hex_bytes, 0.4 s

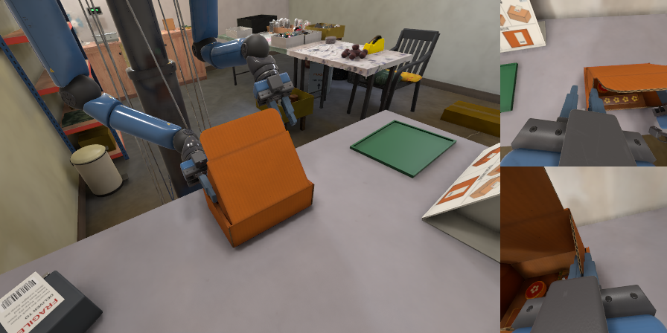R -115 392 405, 48 16 -86, -88 2 -48, 6. L 71 299 565, 31 69 -66, -94 13 -31, 24. Base. Camera 495, -5 61 79, 100 9 0

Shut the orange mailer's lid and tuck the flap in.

800800800800800800EE693F6676CE71A71AB60586800800800
